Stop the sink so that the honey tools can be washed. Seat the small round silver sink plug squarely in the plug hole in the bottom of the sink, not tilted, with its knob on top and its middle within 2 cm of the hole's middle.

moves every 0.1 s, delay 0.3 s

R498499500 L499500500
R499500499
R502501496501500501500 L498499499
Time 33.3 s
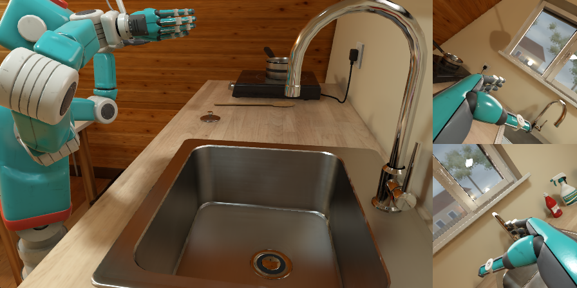C523 R487502408585491551551498414064t510492581i514569582m503570583r492570580l481569568e443523358 L454515495560487421422515439064t510508581i514431582m503430583r492430580l481431568e411574500

R506503492502501503500 L498499499
R511505487503501505500e502507495
R516509483505500508500e503511493
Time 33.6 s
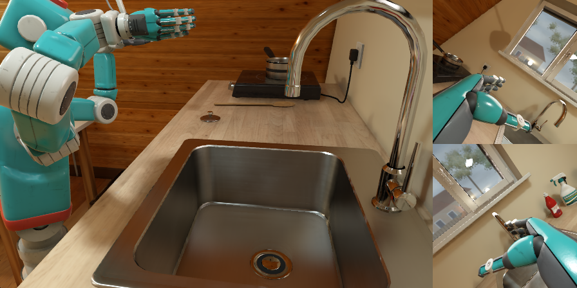C523 R487503408585491551551498414064t510492581i514569582m503570583r492570580l481569568e443523358 L454515495560487421422515439064t510508581i514431582m503430583r492430580l481431568e411574500

R520513480506500510500e505516491
R524519479507499512500e508520491
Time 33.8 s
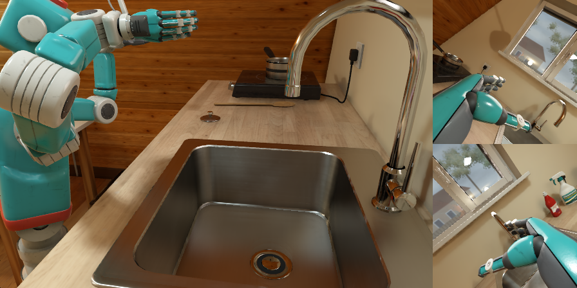C523 R489503406586493550551501414064t510492581i514569582m503570583r492570580l481569568e443525357 L454515495560487421422515439064t510508581i514431582m503430583r492430580l481431568e411574500

R528524479508497513500e510524491
R531530482508495515500e512527493
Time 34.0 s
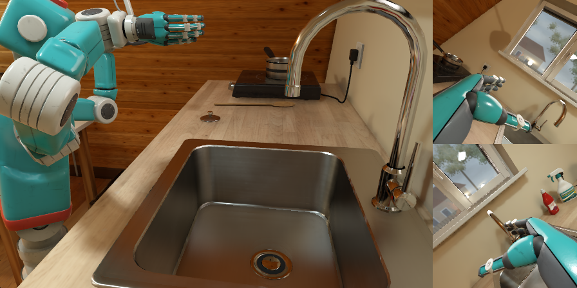C523 R493506402586496550551508414064t510492581i514569582m503570583r492570580l481569568e444528354 L454515495560487421422515439064t510508581i514431582m503430583r492430580l481431568e411574500

R532537487509492516500e514530496
R533543496509490516500e517532499
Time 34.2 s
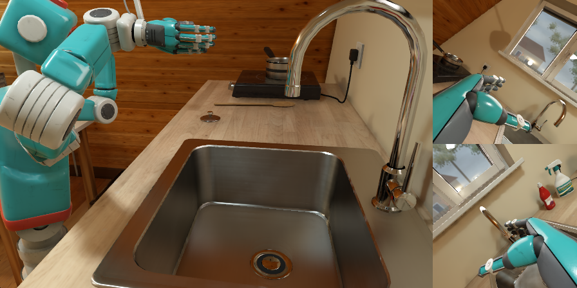C523 R501512397585503552551519416064t510492581i514569582m503570583r492570580l481569568e446534352 L454515495560487421422515439064t510508581i514431582m503430583r492430580l481431568e411574500

R533547508509486516500e521533504
R531550521508483515500e524531510
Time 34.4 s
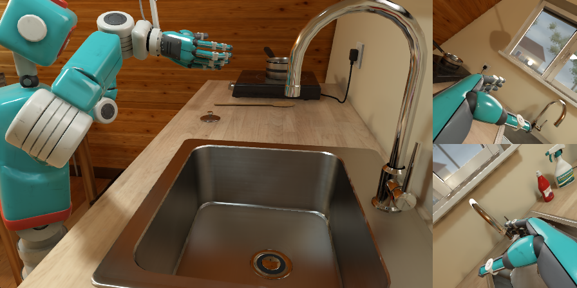C523 R508520394582509557552531420064t510492581i514569582m503570583r492570580l481569568e449540351 L454515495560488421422515439064t510508581i514431582m503430583r492430580l481431568e411574500

R527550534506480513500e525531516
R521549548504477511500e530533524
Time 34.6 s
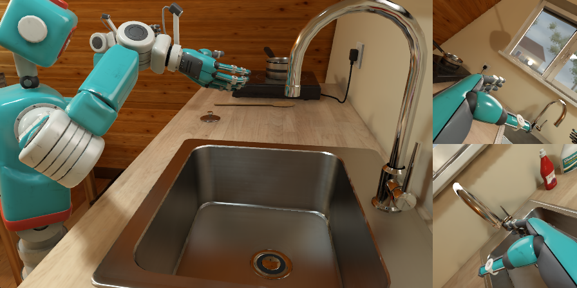C523 R515530396574514566555542428064t510492581i514569582m503570583r492570580l481569568e453547352 L454515495560488421422515439064t510508581i514431582m503430583r492430580l481431568e411574500

R514545561502475509500e529524529
R506538573500473505500e529516536
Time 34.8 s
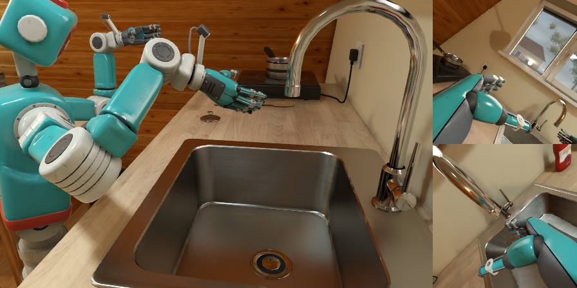C523 R521540403562518576560551439064t510492581i514569582m503570583r492570580l481569568e458553355 L454515495560488421422515439064t510508581i514431582m503430583r492430580l481431568e411574500

R497531580497472501500e527508540
R489526582495472498500e525504545
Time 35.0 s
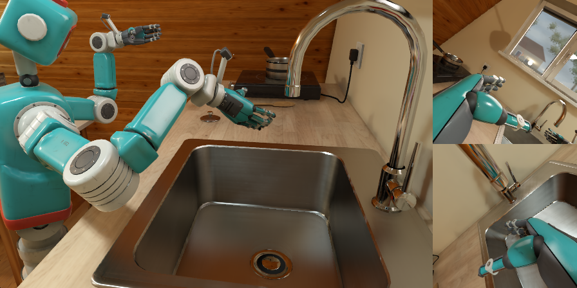C523 R524548412551519584565556448064t510492581i514569582m503570583r492570580l481569568e464559361 L454515495560488421422515439064t510508581i514431582m503430583r492430580l481431568e411574500

R482520581492472494500e521497547
R477516576490473490500e517491548
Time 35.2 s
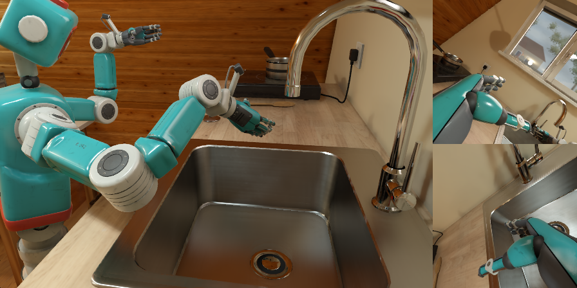C523 R525556428532521592572558462064t510492581i514569582m503570583r492570580l481569568e470561368 L454515495560488421422515439064t510508581i514431582m503430583r492430580l481431568e411574500

R473512569488475486500e512485546
R473509560487478484500e507480543
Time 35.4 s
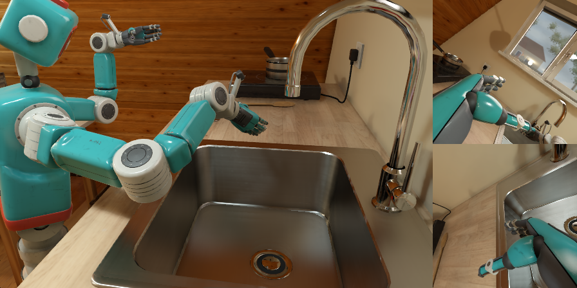C523 R522561446513524596580555475064t510492581i514569582m503570583r492570580l481569568e474560378 L454515495560488421422515439064t510508581i514431582m503430583r492430580l481431568e411574500

R475506551487480482500e503477541
R479503542487482479500e499478538 Le501499499
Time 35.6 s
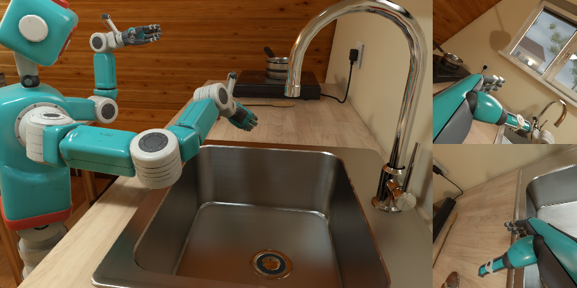C523 R517564462497531595588546488064t510492581i514569582m503570583r492570580l481569568e477557387 L454515495560487421422515439064t510508581i514431582m503430583r492430580l481431568e411574500

R483501534487484478500e495478534
R487499527488487479500e493480531
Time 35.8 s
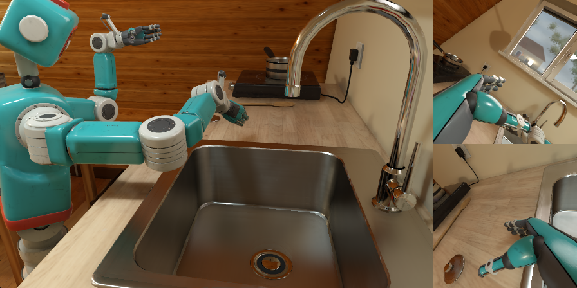C523 R511566474487541590594534498064t510492581i514569582m503570583r492570580l481569568e477552395 L454515495560487421422515439064t510508581i514431582m503430583r492430580l481431568e411574500

R491496520489490479500e491480526
R494494515490491480500e491484522
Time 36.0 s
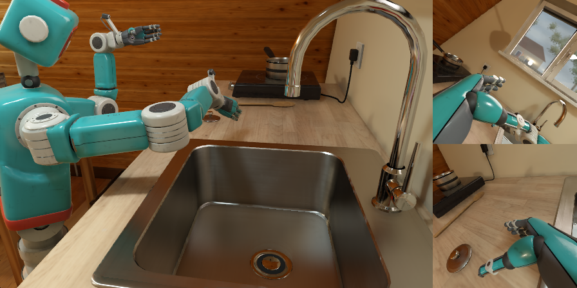C523 R507567482483552584598519508064t510492581i514569582m503570583r492570580l481569568e476548402 L454515495560487421422515439064t510508581i514431582m503430583r492430580l481431568e411574500

R496493510492493483500e491485518
R497493507493495486500e492489515
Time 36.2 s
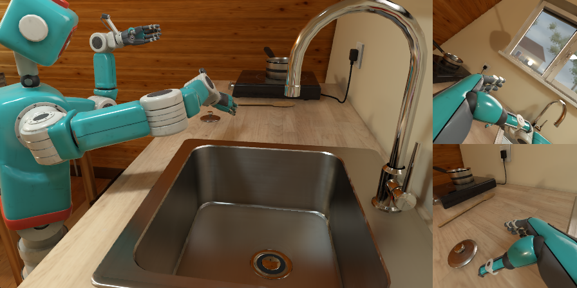C523 R505567489486563576598501517064t510492581i514569582m503570583r492570580l481569568e475543407 L454515496560487421422515439064t510508581i514431582m503430583r492430580l481431568e411574500

R498494504495496489500e493491512
R499496502497497492500
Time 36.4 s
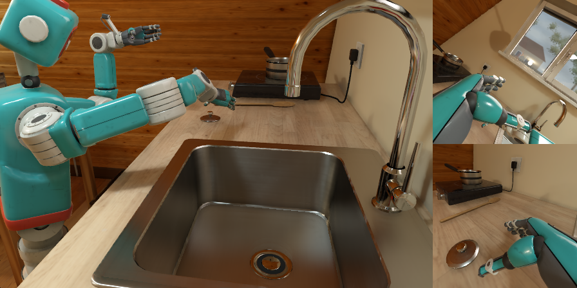C523 R504566491490570571597490523064t510492581i514569582m503570583r492570580l481569568e473539411 L454515496560487421422515439064t510508581i514431582m503430583r492430580l481431568e411574500

R499497500
R498499499499500499500
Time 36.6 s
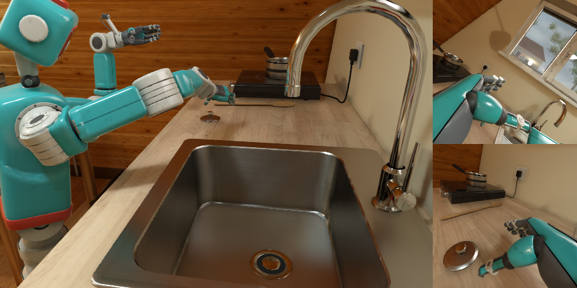C523 R505564492494573568595483527064t510492581i514569582m503570583r492570580l481569568e471537413 L454515496560487421422515439064t510508581i514431582m503430583r492430580l481431568e411574500

R498500498
hold
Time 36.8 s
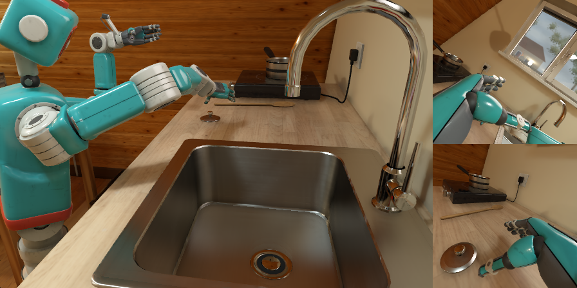C523 R505564493496574567594480528064t510492581i514569582m503570583r492570580l481569568e471536413 L454515496560487421422515439064t510508581i514431582m503430583r492430580l481431568e411574500

hold
hold
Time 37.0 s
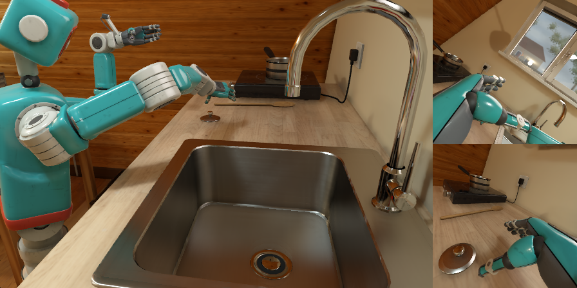C523 R505564493496575567594480528064t510492581i514569582m503570583r492570580l481569568e471536413 L454515496560487421422515439064t510508581i514431582m503430583r492430580l481431568e411574500

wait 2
R497500497
R496500497
hold
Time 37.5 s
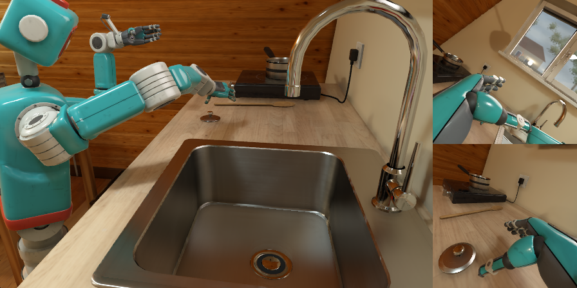C523 R505564493496575566594480528064t510492581i514569582m503570583r492570580l481569568e471536413 L454515496560487421422515439064t510508581i514431582m503430583r492430580l481431568e411574500

hold
hold
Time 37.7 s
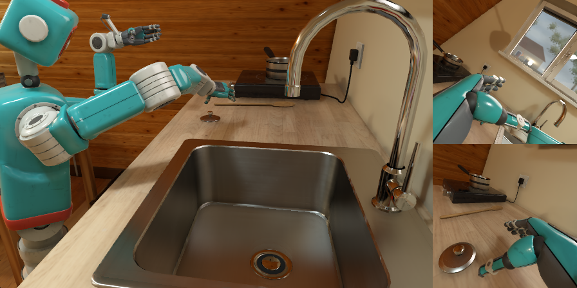C523 R504564493496575566594480528064t510492581i514569582m503570583r492570580l481569568e471536413 L454515496560487421422515439064t510508581i514431582m503430583r492430580l481431568e411574500

R494505505498502500500t500512501i500488501m500488500r500488500l500491504
R490511513496504499500
R487517520494505499500t500512500i500488500m500488500r500489500l500491503
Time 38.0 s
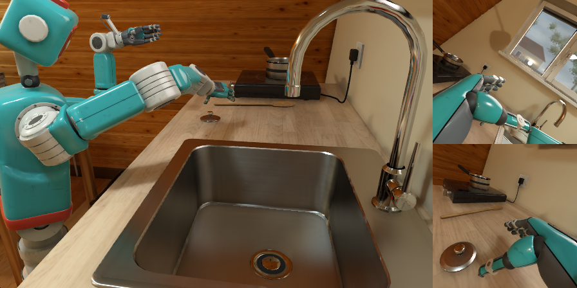C523 R504564493496575566594480528064t510492581i514569582m503570583r492570580l481569568e471536413 L454515496560487421422515439064t510508581i514431582m503430583r492430580l481431568e411574500

R487520523493505500500t500508500i500493500m500495500l500492501e489517534
R489521523492505500500t500504500i500497500m500495500r500495500e486522536
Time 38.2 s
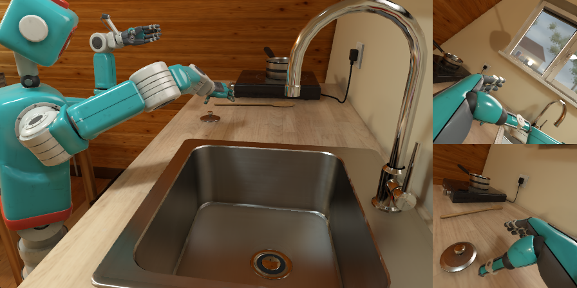C523 R503565494497576565594480527055t510498583i514563583m503564583r492564581l481564570e470537416 L454515495560487421422515439064t510508581i514431582m503430583r492430580l481431568e411574500

R491521521493505500500t500504500m500499500e483525534
R493518517496503500500t500509499i500497500m500498500e484525528
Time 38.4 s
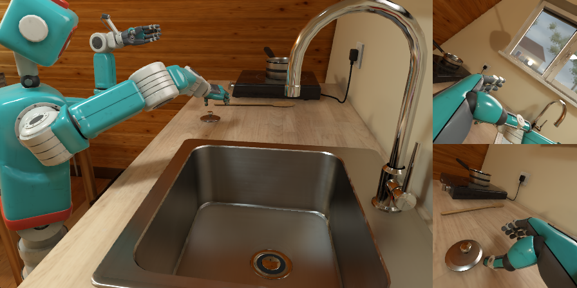C523 R500570501501580560595481524040t510506582i514555583m503556583r492557580l481557572e467539423 L454515496560487421422515439064t510508581i514431582m503430583r492430580l481431568e411574500

R494515512t500502500i500499500r500496500l500497500e487522519
R496511506t500508499i500495499m500496499e490517513
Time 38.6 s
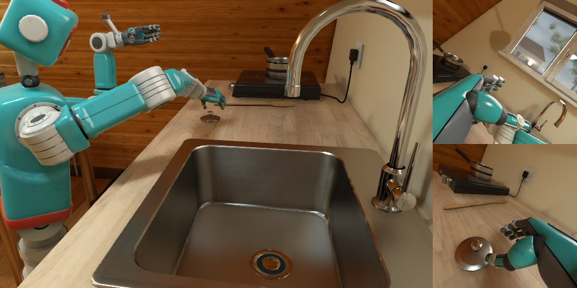C523 R499574504502582557596482522037t510508582i514554583m503555583r492555580l481554572e464544430 L454515496560487421422515439064t510508581i514431582m503430583r492430580l481431568e411574500

R498507502t500501500i500497500m500499500e493514509
Rt501508498i500494499m500498499
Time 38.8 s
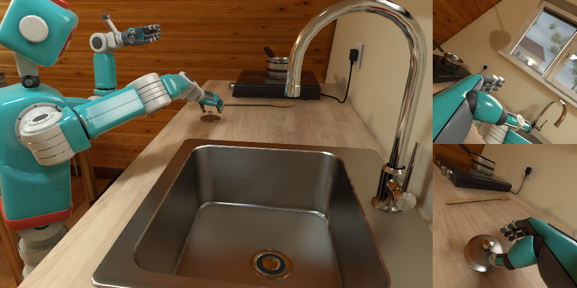C523 R498578508503584555596483521031t510512582i514553583m503554583r492554580l481554572e462548434 L454515496560487421422515439064t510508581i514431582m503430583r492430580l481431568e411574500

R498500497t500497500i501500500m500498500
Ri500501500
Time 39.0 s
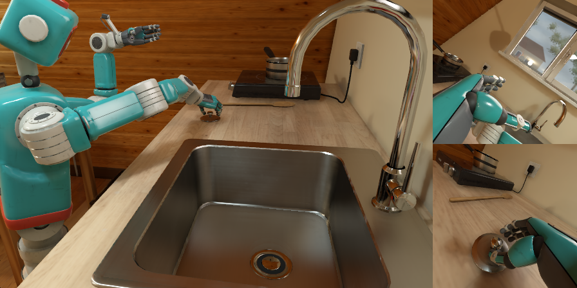C523 R498580510503584555596483521027t510515582i514550583m503552582r492551580l481552572e460550436 L454515496560487421422515439064t510508581i514431582m503430583r492430580l481431568e411574500

Rt500502501i500496500m500496501r500495500l501494500
Rt500503500i500495500m500496500
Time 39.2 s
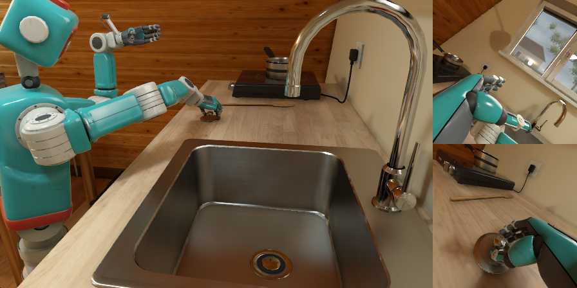C523 R498580510503584555596483521023t510517581i514548583m503552582r492551580l481551572e460551436 L454515496560487421422515439064t510508581i514431582m503430583r492430580l481431568e411574500

Rt500504500i500495500m500495500r500495500l500495500
Rt500504500i500495500m500495500r500495500l500495500
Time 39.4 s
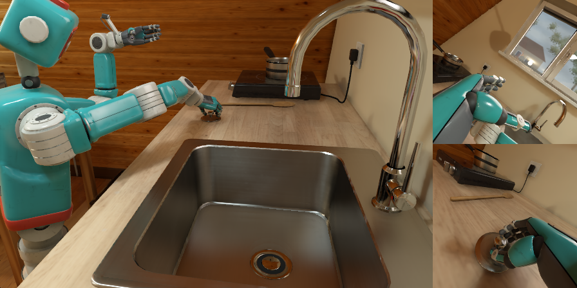C523 R498580510503584555596483521026t510514582i514549583m503550582r492550580l481551572e460551436 L454515496560487421422515439064t510508581i514431582m503430583r492430580l481431568e411574500

Rt500502500i500498500m500495500r500495500l500495500
Rt500499500i499500500m500495500r500494500l500495500
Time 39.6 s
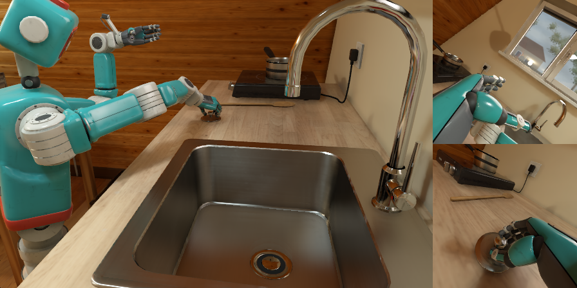C523 R498580510503584555596483521020t510517582i514545583m503547583r492546580l482546572e460551436 L454515496560487421422515439064t510508581i514431582m503430583r492430580l481431568e411574500

Rt500502499i500497499m500500499r500495500l500496500
R498500496t500509497i500494498m500499499
